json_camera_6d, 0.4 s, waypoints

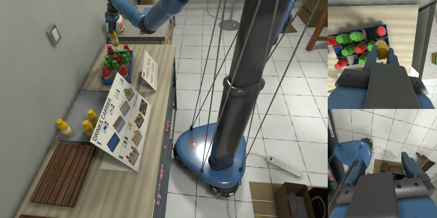R 740 -497 1383, 7 65 76, 96 -24 11, 94. L -345 -527 1407, -24 54 80, 33 -73 59, 29. Base. Camera 1761, -7 -64 -76
{"right": {"position": [0.740, -0.497, 1.383], "rotation": [-0.253, -0.726, 0.640, 0.965, -0.240, 0.110], "gripper": 0.094}, "left": {"position": [-0.345, -0.527, 1.407], "rotation": [-0.915, -0.404, 0.004, 0.327, -0.735, 0.594], "gripper": 0.029}, "base": [0.000, 0.000, 0.000]}

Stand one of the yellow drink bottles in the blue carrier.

{"right": {"position": [0.740, -0.496, 1.383], "rotation": [-0.253, -0.726, 0.639, 0.965, -0.239, 0.110], "gripper": 0.094}, "left": {"position": [-0.342, -0.536, 1.416], "rotation": [-0.914, -0.405, 0.003, 0.328, -0.737, 0.591], "gripper": 0.023}, "base": [0.000, 0.000, 0.000]}
